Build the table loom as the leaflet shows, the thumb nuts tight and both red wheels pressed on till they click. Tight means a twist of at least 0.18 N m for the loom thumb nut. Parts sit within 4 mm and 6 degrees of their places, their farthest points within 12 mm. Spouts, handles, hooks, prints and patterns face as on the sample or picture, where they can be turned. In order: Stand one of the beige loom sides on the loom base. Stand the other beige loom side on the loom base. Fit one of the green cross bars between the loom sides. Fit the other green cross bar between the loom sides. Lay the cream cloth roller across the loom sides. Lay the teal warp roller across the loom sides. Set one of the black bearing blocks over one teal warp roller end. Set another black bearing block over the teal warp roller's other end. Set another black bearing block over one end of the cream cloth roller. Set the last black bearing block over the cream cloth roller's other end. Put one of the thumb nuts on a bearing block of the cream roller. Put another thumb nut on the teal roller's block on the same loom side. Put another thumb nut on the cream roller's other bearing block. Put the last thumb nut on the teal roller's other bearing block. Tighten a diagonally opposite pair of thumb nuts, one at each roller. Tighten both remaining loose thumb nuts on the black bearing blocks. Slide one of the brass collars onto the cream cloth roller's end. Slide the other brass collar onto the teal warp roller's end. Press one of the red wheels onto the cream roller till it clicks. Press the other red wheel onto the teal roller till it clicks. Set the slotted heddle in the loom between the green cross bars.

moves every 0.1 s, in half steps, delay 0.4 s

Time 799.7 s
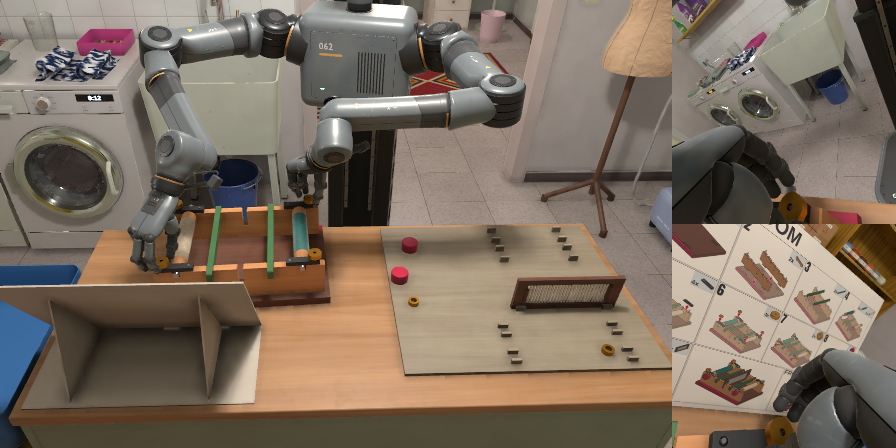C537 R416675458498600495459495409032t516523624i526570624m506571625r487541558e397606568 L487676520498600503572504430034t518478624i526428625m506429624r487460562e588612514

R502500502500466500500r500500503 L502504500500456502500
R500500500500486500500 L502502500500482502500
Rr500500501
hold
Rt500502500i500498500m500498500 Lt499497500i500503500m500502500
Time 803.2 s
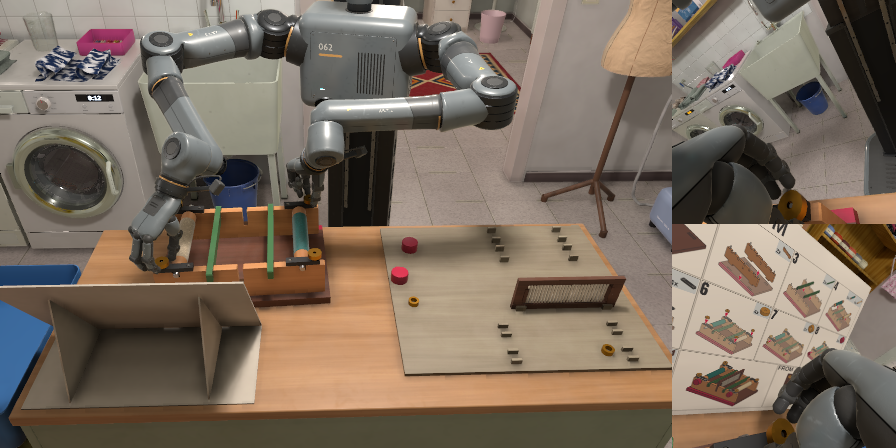C537 R416675458497600496448495414030t517523624i525568624m506571625r487540558e399609566 L486676519498600503559503419032t517478624i526429625m506429624r487460560e583612513

R497504504500448500500r500500504 L504506501500434502500
R500500502500468502500i500501500r500501503 L502504500500458502500
Ri500501500
Rr500500501
R498502500 L498500500500500500500
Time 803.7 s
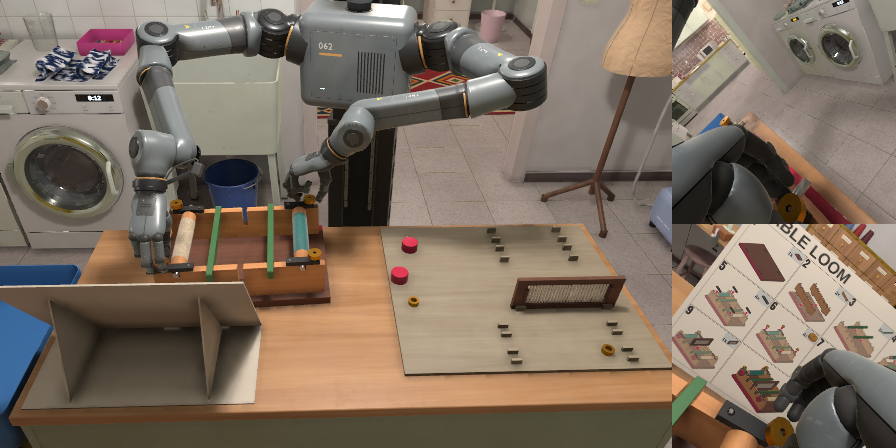C537 R416675459501600495507495400033t517521624i526570624m506572625r487540564e396605571 L486677520497600501599503485034t517478623i526428625m506429624r487460566e598605518

hold
Rt500503500i500497500m500497500 Lt500499501i500503500m500502500
R500500502500502498500t500505500i499494500m500494500 L502498500500502500500t500496501i500505500m500505500
R500502502502506498500 L502498502502506500500i500505500
R500500500500514500500t500504500i499494500m500494500 L500496502502512500500t500495500i500505500m500505500
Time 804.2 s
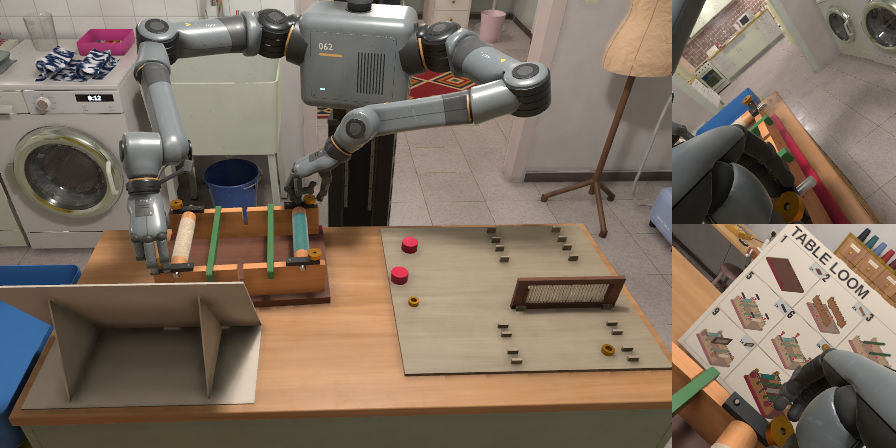C537 R416675459501600495521495402034t517521624i526572625m506572625r487540567e396604570 L486677520496600500600504504033t517478623i526428625m506429624r487460566e600609519

R500498498500522500500t500501500i500499500m500499500 L498496502500522500500t500499500i500501500m500499500
R500500498500534500500t501505499i500498499m500498499r500500499 L500498502500542500500t500495499i500501500m500501500
R502500498500546500500t501509498i500497499m500497498r500500497 L500498500500560500500t500490498i500503499m500502499r500500498e472480488
R500500498500554500500t502512497i500496498m500496498 L498498498500570500500t501487496i500505498m500505498r500500497e470524486
R501500496500562502500r500500497 L498498498500582500500
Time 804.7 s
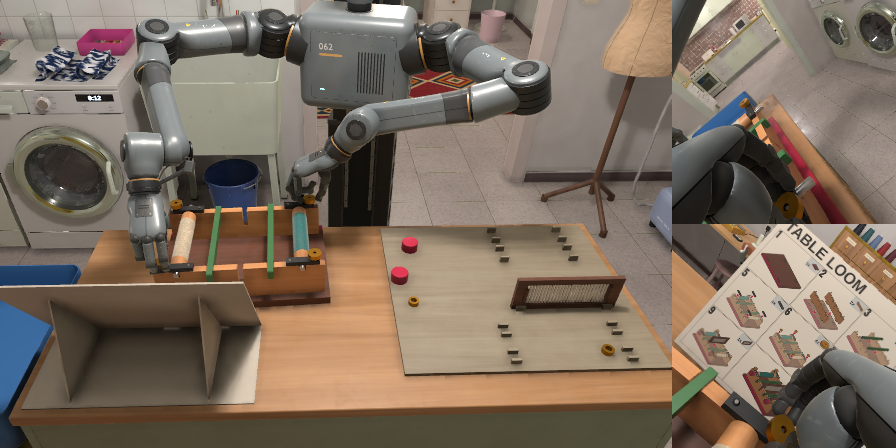C537 R416676459501600495515495401025t516525624i525566625m506566625r487540567e396604570 L487677520496600501600504499026t517476624i525433625m506433624r487460566e600607519

R501498496500570502500t502512497i499494498m500494498r500500497 L501498496500594500500t500487496i500504499m500505498r500500497
R500498498500574500500r500500497 L498498498502598500500t499488497r500500497
R500500498500574500500r500500497 L498500498502598500500m500506498
R500498498500574502500r500500497e537510448 L498500498500598500500i500505499r500500497
R500498498500564502500 L498500498500584500500
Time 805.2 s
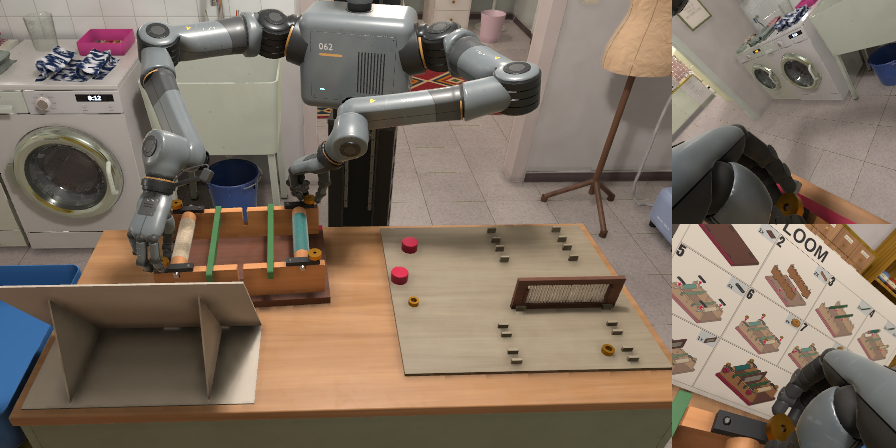C537 R416676459499600496471496404021t516527623i525565624m506565624r487540564e397606569 L487677520497600503584504445021t518473623i525436624m506434624r487460564e592608515

R500500498500536502500r500501498 L498500500500548500500
Lr500499498
L498500502498502498500
Rr500501499 L498500500
Lr500499499
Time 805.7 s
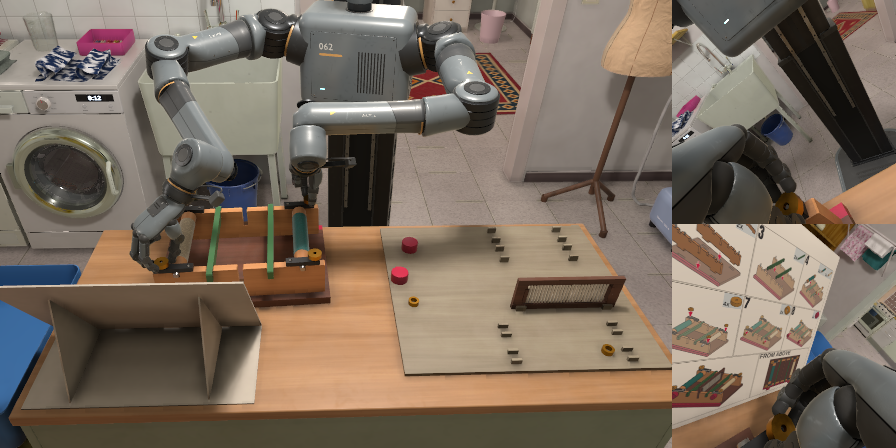C537 R416676458497600497418496444021t516527623i525565624m506564624r487540559e404610558 L487677519499600505511506401020t518472623i525436624m506434624r487460560e570616511

Rt501508499i500496500m500497499 L498500500t499493498i500503499m500504499
R500498498500498500500t500502500i500499500m500499500 L494500499498498500500t500498500i500501500m500501500
R500498498500494500500t500499500i500501500m500501500r500499501 L492500498498494500500t500501500i500499500m500499500r500501501
R500496500500488500500t500499500m500501500 L494498499498488500500t500502500i500499500m500498500
R500496500500476498500t500498500i500502500m500502500 L496498499498472500500t499502500i500498500m500497500e522492500
R500496500500454498500t500498500i500503500m500502500 L500498502500440500500t500502500i500498500m500497500
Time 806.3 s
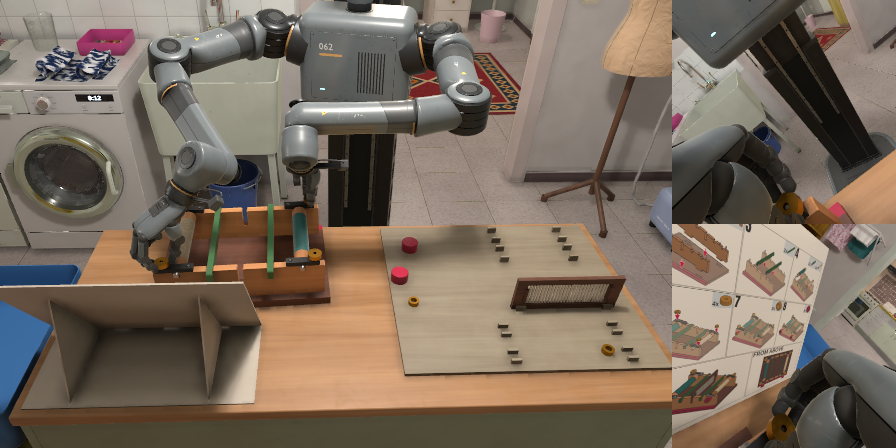C537 R416676458496600497415495447021t516527623i525565624m506565624r487542557e405611557 L487677519500600505504505400021t518472623i525436624m506434624r487458557e568616511

R499498504500436500500t500496500m500504500 L502498502500414500500t500503500i500497500m500497500e586484509
R499500506500428500500 L503498505500404500500
R499500504500426500500t501498500i500502500m500503500r500500501e473484542 L501496504500404500500t499502500i500497500r500500502
R498498502498432498500t501500500i500502500r500499504 L499498504500410500500m500499500r500500505
R498498502498436498500i500502500r500499506 L500500502498416502500
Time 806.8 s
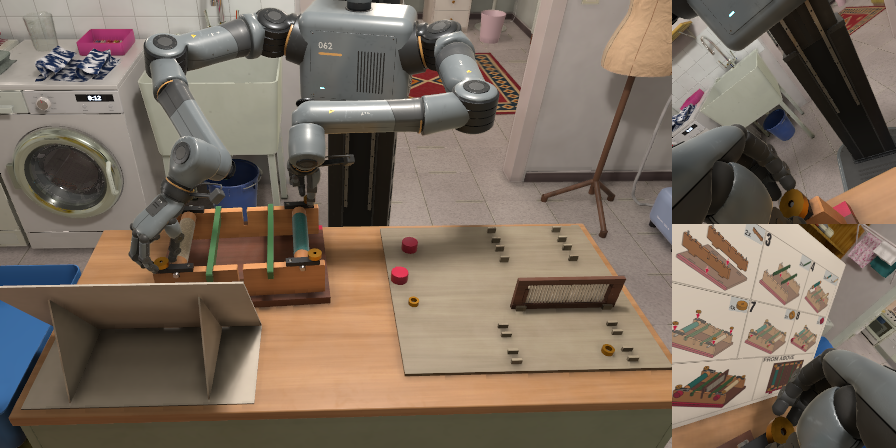C537 R416675458497600497428496431027t516524624i525567624m506567625r487541558e402609561 L486676519499600504529504404027t518475623i525432625m506431624r487459558e574615511

R497502504500440500500i500502500m500501500r500499506 L500504502500422502500i500499500m500499500r500500504
R497504504500444500500r500500504 L502504500500426502500r500500503
R497506504500450498500r500500503 L504506501500436502500t499501500r500500503
R500504502500470500500 L502504500500462502500
hold
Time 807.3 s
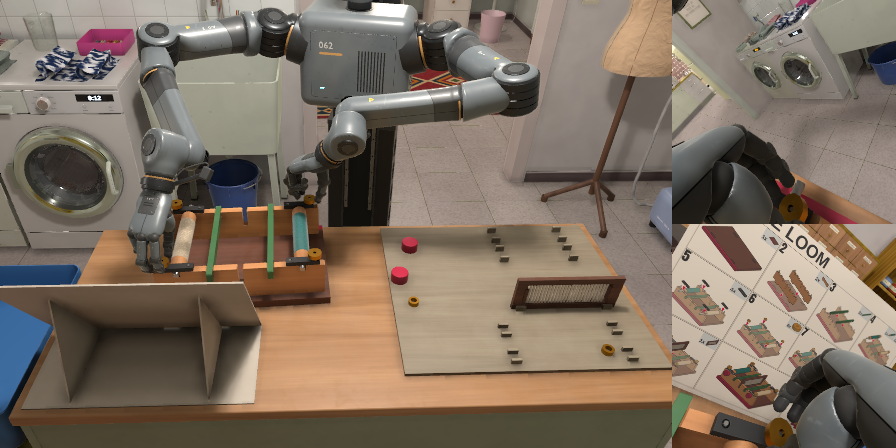C537 R416675458500600495486495401033t516522624i526570624m506571625r487540562e396605570 L486676520497600502592503460032t518478623i526429624m506429624r487459562e594606516

L500500500500498500500r500500501
hold
hold
R502498500500502500500t500504500i500497500m500496500 L500500500500502502500t500497500i500503500m500503500
R502498498500506500500t500505500i500496500m500495500 L502498502500506502500t500495500i500504500m500504500
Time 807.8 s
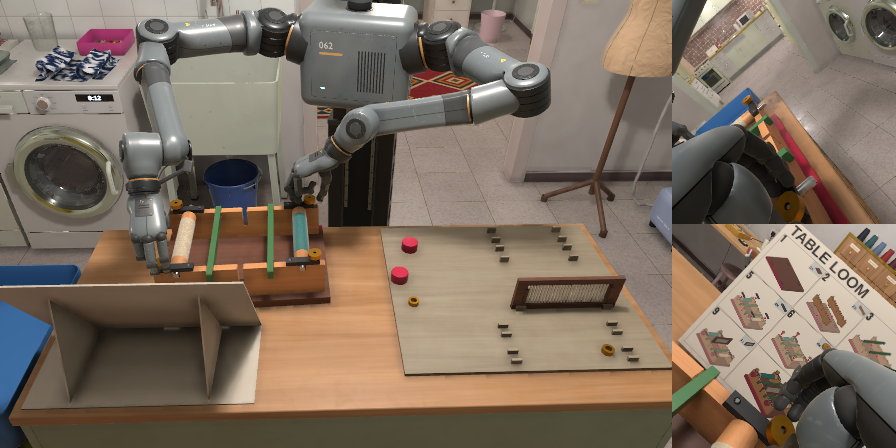C537 R416676459501600495521495402034t516522624i526572624m506572625r487540567e396604571 L487677520496600500600504504033t517478623i526429625m506429624r487459566e600609519

R500498498500512500500i500496500m500495500e503490496 L502498502500512500500i500504500m500504500
R500500500502522500500t500504500i500496500m500495500 L499496504500522500500t500496500i500504500m500504500
R500498500502536500500t501499500i500496500m500496500 L498498502500542500500t500501500i500504500m500504500
R502500498500546500500i500496500 L498498500500560498500t500499500i500499500m500499500
R500502498498554500500t501505499i500499500m500498499 L498498500500570498500t500494499i500501500m500500499r500500499e468514485
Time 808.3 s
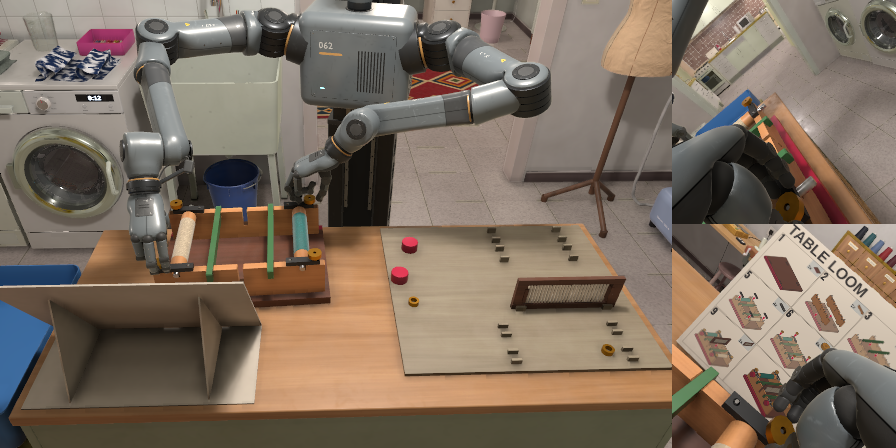C537 R416675459501600495518495402028t516524624i526570624m506569625r487540567e396604571 L487677520495600500600505502029t517476623i526431625m506431624r487459566e600609519

R500500498498562500500t501511498i500499499m500496498r500500498 L500500498500582500500t501489498i500502499m500502499r500500497
R500500498500570500500t501515497i500497499m500495498r500500497 L503500496500594500500t501487497i500505499m500505499
R501500496500574500500t501513497m500495498e522508462 L501498496502598500500m500504499r500500497
R501500496500574500500i500494498m500493497r500500497 L498500498502598500500t500489497i500505499m500506498r500500497
R498500498500572502500r500500497 L496502497500596500500
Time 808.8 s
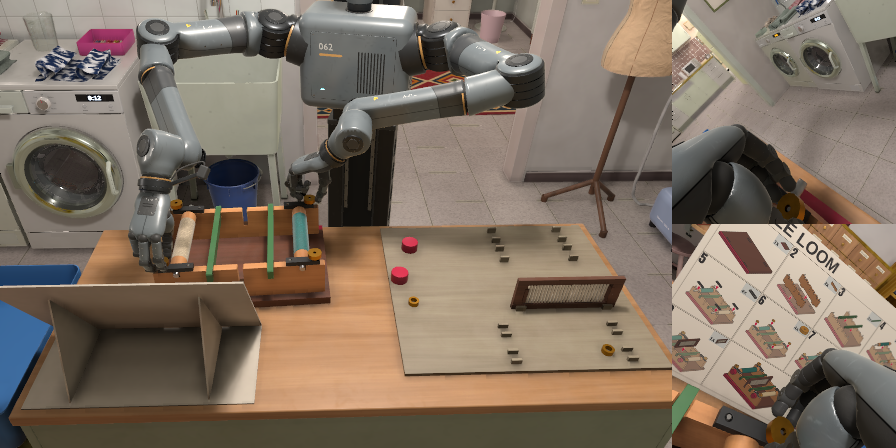C537 R416675459500600495483495402024t517524624i525564624m506565625r487540567e396605570 L487677520496600502591504460026t517476624i525434625m506433624r487459566e594605516

R498500500500564502500t502512497i500495499 L498502500498584498500r500500497
R500500500500538500500r500500497 L498500500498548498500r500500497
L498500500498516498500t499489497
R500498500 Lr500499497
Rr500501498
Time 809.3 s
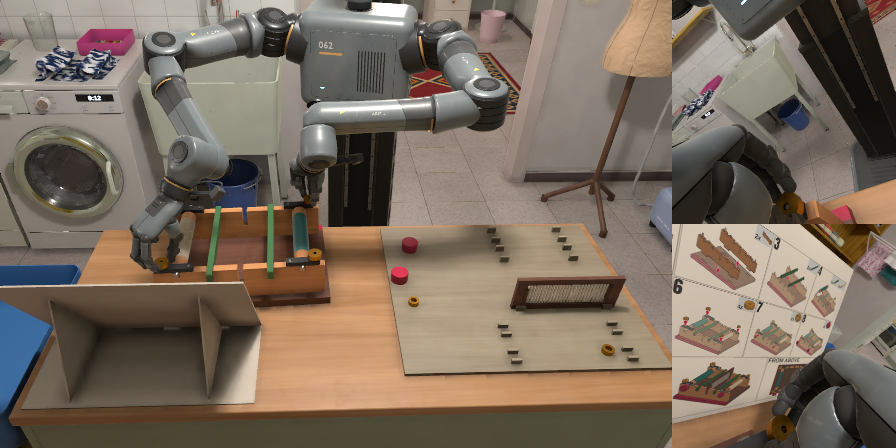C537 R416675458497600496425495434021t516527623i525564624m506565624r487540562e402609560 L487677519498600505525505403020t518472623i525436624m506435624r487459562e575614511

hold
Rt501508498i500497499m500496498 Lt499493498i500503499m500504499
R500500498500498500500t500502500i500499500m500499500r500499501 L496502499500498500500t500498500i500501500m500501500r500500501
R500500498500494500500t500499500i500501500m500501500 L494502499498494500500t500501500i500499500m500499500
R500498500500488500500t500499500i500502500m500501500e493488505 L494500499498488500500t500501500i500498500m500498500
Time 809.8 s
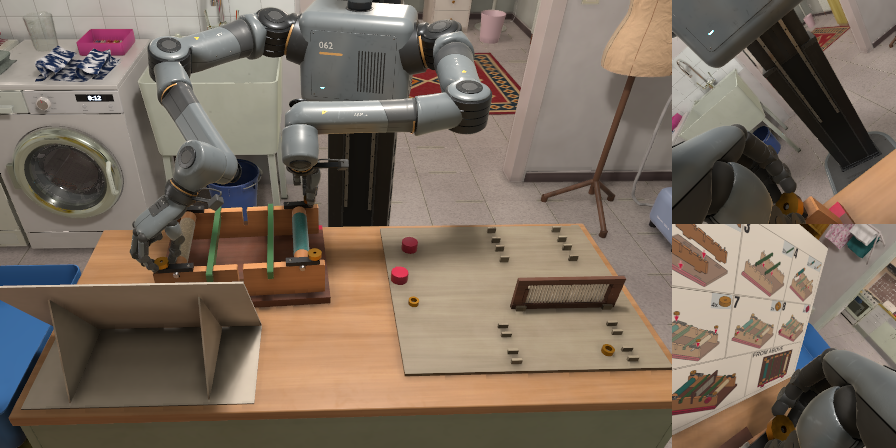C537 R416676458497600497415495448021t516527623i525564624m506565624r487540559e405610557 L487677519500600505504505400020t518472623i525436624m506435624r487458557e568615511

R500496500500476500500t500498500i500502500m500502500 L494498499498472498500t499502500i500498500m500498500
R498496502500454500500t500498500i500503500m500502500 L498498500500440498500t499502500i500498500m500497500e556488503
R499498504500434500500t501496500i500505500m500505500r500500502 L500498502500414500500t499503500i500497500m500497500
R501498504500428500500t501496500r500500505 L501498504498404500500t500503500i500497500
R499498504500428498500i500503500r500500505 L503498507500404500500t500502500i500497500r500501501e586468519
R498500502500430498500t501500500r500501505 L501500504500410502500m500499500
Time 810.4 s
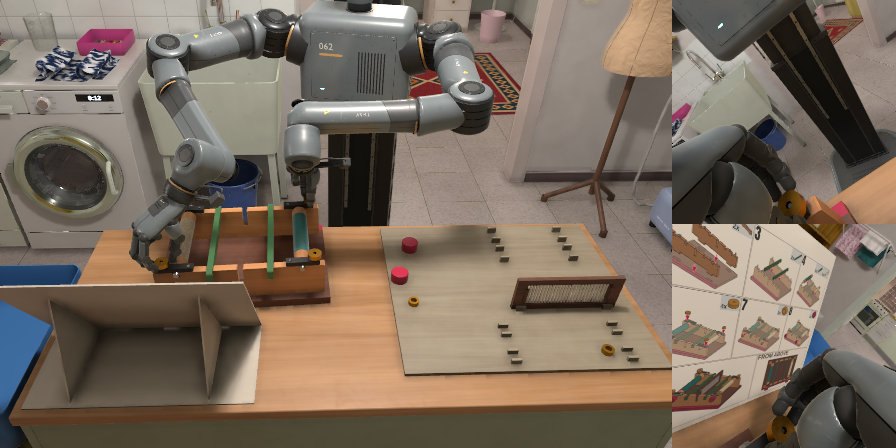C537 R416675458497600497421495439025t516525624i525566624m506567625r487540559e404608559 L486677519500600505515505401025t519474623i525434624m506433624r487458558e570615511

R498500502500436498500i500501500 L500500502500416502500
R497502504498442498500t500501500 L500502500500422502500t499500500m500499500r500500503
R497504504498444500500r500500501e499480504 L502506500500428502500i500499500r500500505
R497504504500450500500 L502506500500434502500m500499500r500500505
R500502500500470500500 L502504500500458502500
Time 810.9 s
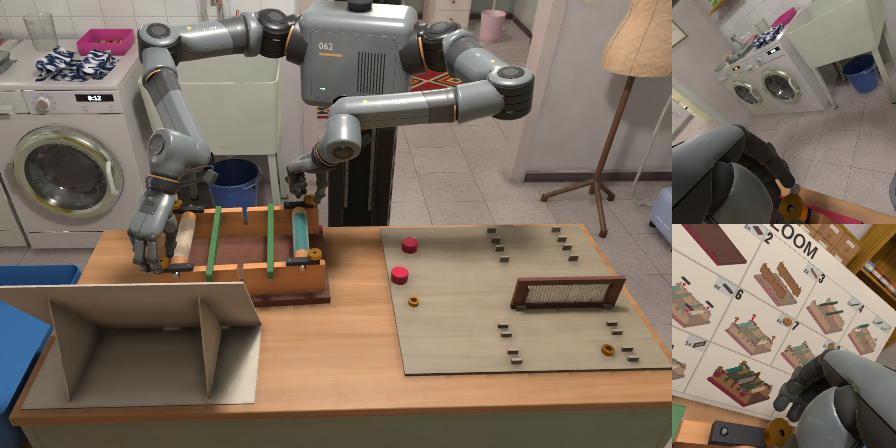C537 R416675458499600495474495404034t517521624i526571624m506572625r487540564e397605569 L486676520497600502584504446031t518478623i526430624m506430624r487459559e591608515

R502502500 Lr500500502
R500502502502498500500 Lt500501500r500500502
hold
hold
R502500500500502500500t500503500i500498500m500497500 L502498500500502500500t500497500i500502500m500502500r500500501
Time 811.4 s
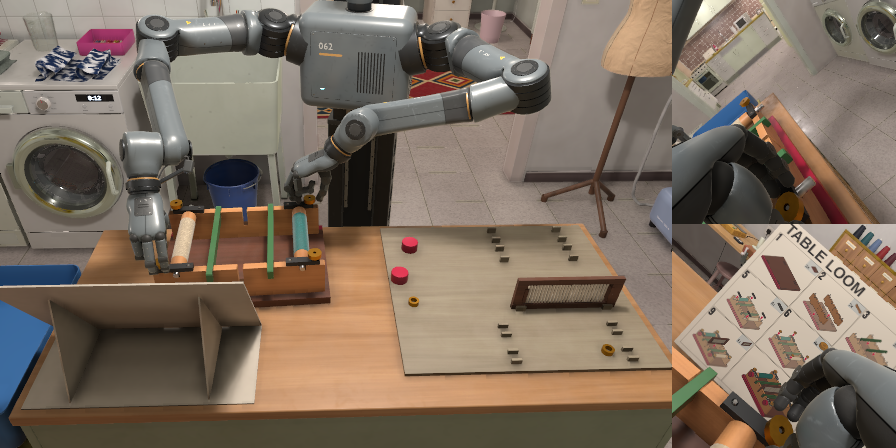C537 R416675459501600494520494402034t517521624i526572624m506572625r487540566e396602570 L486677520496600501600504503033t517478623i526429624m506429624r487459564e600607519

R502500500500506500500t500505500i500496500m500494500 L502498502500506500500t500495500i500504500m500504500
R500500500500512500500t500505500 L500496502500512500500
R498498500500522500500t500505500i500496500m500494500 L497496504500522500500t500496500i500504500m500504500
R498500500500534500500t500501500i500496500 L500498502500542498500t500501500i500504500m500504500e477472491
R500500498500546500500t500499500i500496501m500499500 L500500500500560498500i500504500m500504501
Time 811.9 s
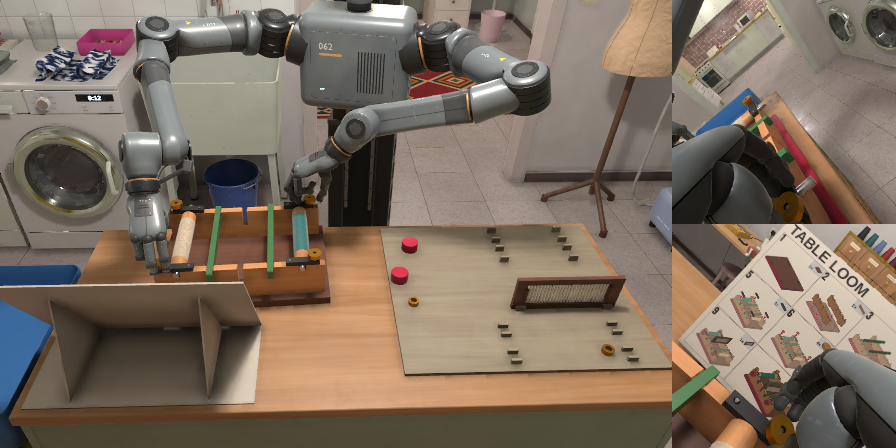C537 R416676459501600495520495402033t517522624i526572624m506572625r487540566e396602570 L486677520496600500600504503033t517478623i526429624m506429624r487459566e600608519

R502500498500554500500t501503499i500501500m500498499 L498498498500570500500t500497499i500499500m500499500e474536487
R502500498498562502500t501509498i500499499m500496498r500500498 L500498498502582500500t500491498i500501499m500501499r500500498e468574485
R500500498498570502500t502514497i500497498m500494497r500500497 L505500497502592500500t500486497i500503499m500502498r500500497
R501500496500574500500i500495499m500494498 L503500496502598500500m500504498
R501500496500574500500m500493498r500500497 L498500498500598498500i500504499m500505498r500500497
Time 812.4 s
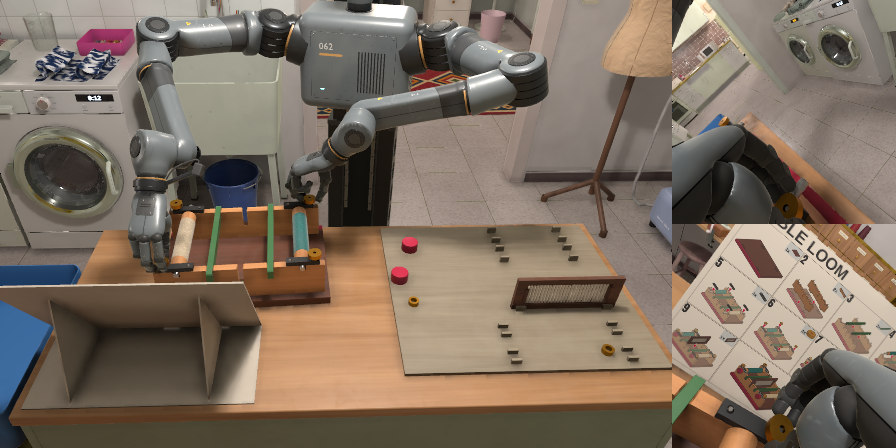C537 R416675459500600495494495400024t516525624i525566625m506565625r487540566e396603570 L487677520497600501596504473025t517476624i525435624m506435624r487459567e596602517

R499500496500574500500r500500497e535508448 L496500497500598498500t500490498m500506498r500500497e405510485
R498500498500564500500 L498500498500584500500
R500500498500536500500r500500497 L498500500500548500500r500500497
L498500500498516498500
hold
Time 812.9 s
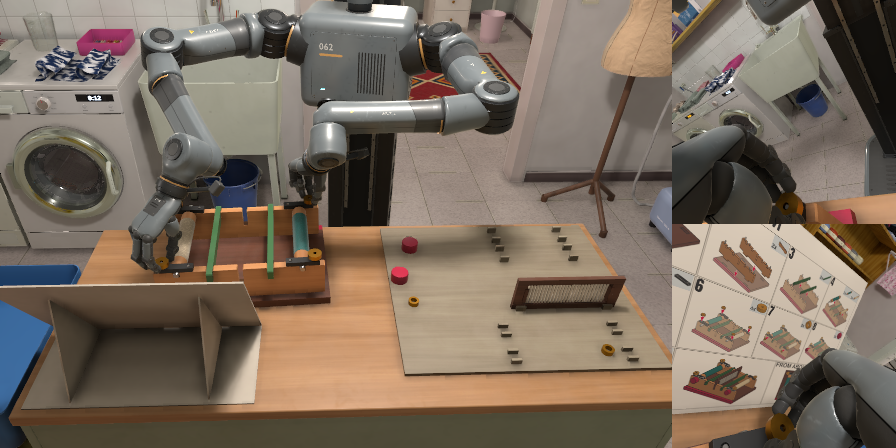C537 R416676459497600496434495425021t516528623i525566624m506564625r487540563e400608563 L487677519498600504542505410020t518472623i525436624m506434624r487459563e580616512

Rr500501498 Lr500499497
Rt501508498i500497499m500496498 L498502500t499493498i500502499m500503499r500500499
R500500498500498500500t500502500i500499500m500499500r500500501 L496502499500498500500t500498500i500501500m500501500r500500501
R500500498500494500500t500499500i500501500m500501500 L494502501498494500500t500501500i500499500m500499500
R500498498500488500500t500499500i500502500m500501500r500499501 L494500501498488500500t500502500i500499500m500499500
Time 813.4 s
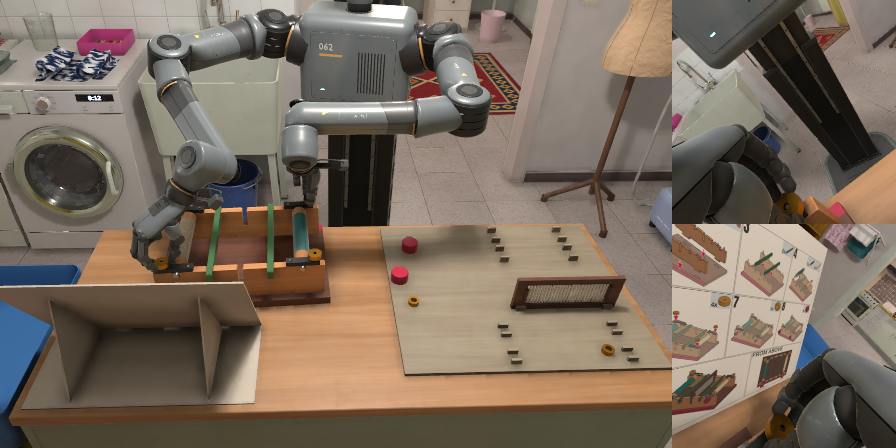C537 R416676458496600496415495448021t516527624i525565624m506564625r487540559e405609557 L487677519500600505504505400020t518472623i525436624m506435624r487459560e568617511

R500496500500476498500t500498500i500502500m500502500 L496498499500472500500t499502500i500498500m500498500
R500498500502454498500t500498500i500503500m500502500 L498498500500440498500t499502500i500498500m500497500e558490504
R500498502500434500500t501495500i500505500m500507500r500500502 L500498502498414500500t499503500i500496500m500496500
R501498504500426500500r500500504e468484547 L503498505498404500500
R501498504500426498500t501497500m500504500r500500505 L503498505500404500500r500500501
R500500502500432498500t500500499r500500505 L501498504500410502500r500501502
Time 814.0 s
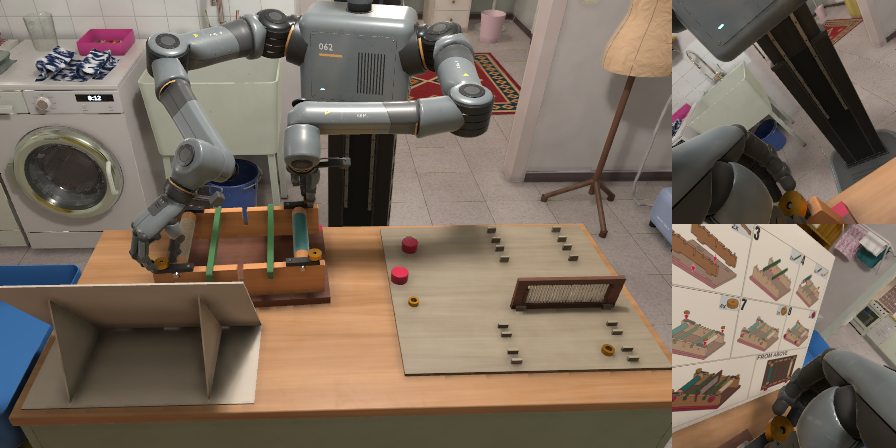C537 R416675458497600496421495439025t516525624i525567625m506566625r487540560e403608559 L486677519499600505515505401025t519474624i525434624m506433624r487459560e571617511

R498500502500436498500t500501500m500500499 L499502504500416502500t500501500
R498502502500440498500r500500502 L500504500500420500500t499501500i500499500m500499500r500500504
R497504504498442500500e499482504 L502506498500424500500r500500504
R497504504498450500500 L502504500500434502500
R500500502500472500500 L502502502499462504500i500499501r500500502
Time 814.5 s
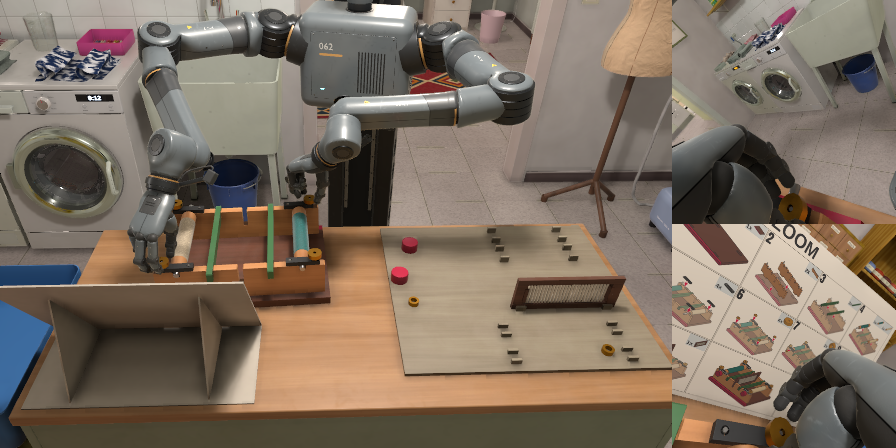C537 R416675458499600496474495404035t517521624i526572625m506572625r487540564e397605569 L486676520497600502584503446031t518477624i526430624m506429624r487459561e592611515

hold
Lr500500501
hold
R500500500t500504500i500496500m500497500 Lt500496500i500505500m500503501r500500501
R502500500500502500500t500505500i500495500m500496500 L500500500500502500500t500495500i499506500m500504501
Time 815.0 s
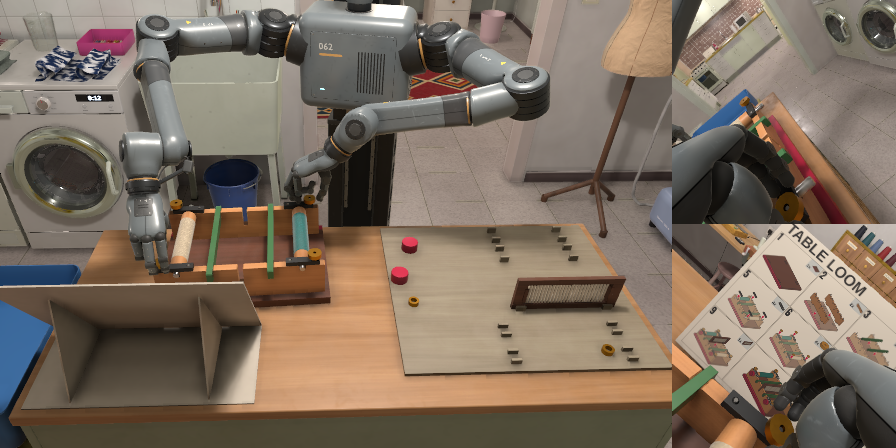C537 R416675459501600495520495402034t517521624i526572625m506572624r487540566e396602570 L486677520496600501600504503033t517478624i526429624m506429624r487460565e600611519

R502500498500506500500t500505500m500496500 L502500498500506500500i499506499m500504500
R500500498500514500500t500505500i500495500m500496500 L500498500500514500500t499500500i500505500m500506500
R500498498500524500500t499500500i500496500m500496500 L498498502500526500500t500498499i500502499m500501499
R500498498500538500500t500499499m500496500 L498498502500548498500t500494498i500503499m500502499r500500498
R500500498500550500500t500503499i500499500m500501500 L500498500500564498500t500492498m500501499r500500497e468480485
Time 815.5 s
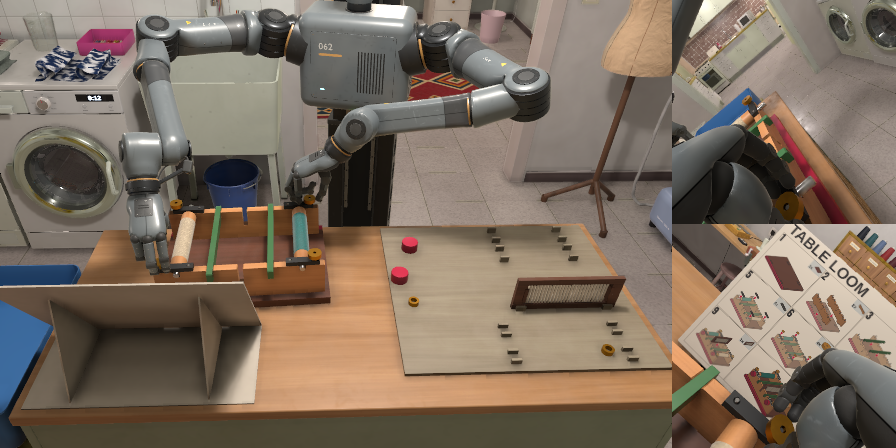C537 R416676459501600495520495402029t517524624i526569625m506570624r487540566e396602570 L486677520496600500600504503028t517476624i525432625m506431625r487460567e601611519

R500502498500558502500t501509498i500498499m500499499r500500499e500506500 L500498498500576500500t500492498i500503499m500502499e466530485
R500500498500566502500t502514497i500496498m500497498r500500497 L500498498502588500500t500491498i500503499m500502499r500500497
R500500498498572500500t502514497i500495498m500495498 L501498496502596500500t500490498i500504499m500503499r500500497
R499500496498574500500t502512497r500500497 L499500496502598500500t500490498i500505499
R498500498500574500500r500500497 L498500498500596500500m500504499r500500497
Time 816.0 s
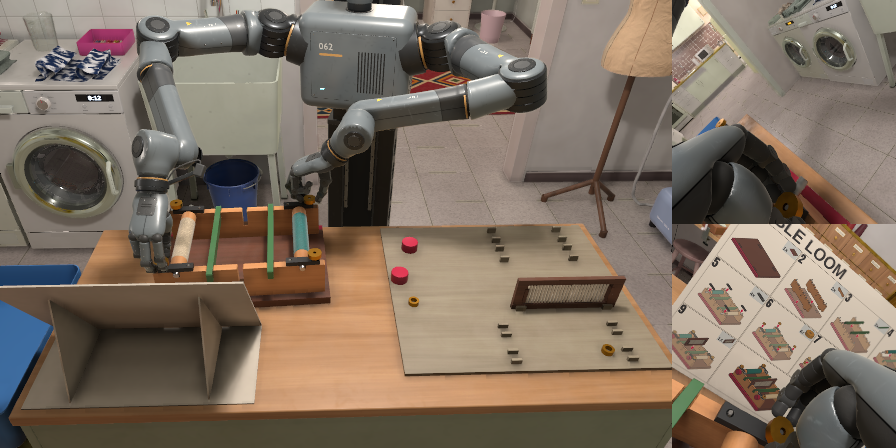C537 R416675459500600495491495401024t516525623i525564625m506566625r487540566e396603570 L487677520497600501595503469023t518474623i525436624m506434624r487460565e596606517

R498500498500574500500e539510451 L498500498500596500500t500489498i500506499e403510486
R498500498500556500500r500500497 L498500498500576498500m500505499r500500497
R498500500500526500500 L498500498500538498500r500499497
Rr500501497 L498500500i499507498
hold
